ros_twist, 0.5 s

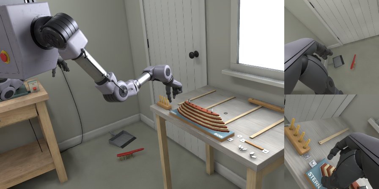R 621 -365 108, -1 0 -100, 99 -12 -1, 25, tips 15 18 125, 23 73 126, 5 44 74, -11 40 66, -27 38 59. L 460 354 294, 1 0 -100, -100 1 -1, 96, tips 15 12 123, 26 -105 124, 5 -106 125, -16 -106 122, -39 -100 104. Base. Camera -568 -919 661, 78 50 -36, 50 -86 -13

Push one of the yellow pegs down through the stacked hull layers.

right_twist: {linear: {x: 0.014, y: 0.044, z: -0.005}, angular: {x: 0.00, y: 0.00, z: 0.07}}
right_gripper: {position: 0.000}
right_thumb: {thumb_x: 0.001, thumb_y: 0.024, thumb_z: -0.005}
right_index: {index_x: -0.002, index_y: -0.026, index_z: -0.007}
right_middle: {middle_x: 0.000, middle_y: 0.001, middle_z: -0.003}
right_ring: {ring_x: 0.000, ring_y: 0.002, ring_z: -0.003}
right_little: {little_x: 0.000, little_y: 0.001, little_z: -0.002}
left_twist: {linear: {x: 0.000, y: 0.000, z: 0.000}, angular: {x: 0.00, y: 0.00, z: 0.00}}
left_gripper: {position: 0.096}
left_thumb: {thumb_x: 0.000, thumb_y: 0.000, thumb_z: 0.000}
left_index: {index_x: 0.000, index_y: 0.000, index_z: 0.000}
left_middle: {middle_x: 0.000, middle_y: 0.000, middle_z: 0.000}
left_ring: {ring_x: 0.000, ring_y: 0.000, ring_z: 0.000}
left_little: {little_x: 0.000, little_y: 0.000, little_z: 0.000}
cmd_vel: {linear: {x: 0.000, y: 0.000}, angular: {z: 0.000}}
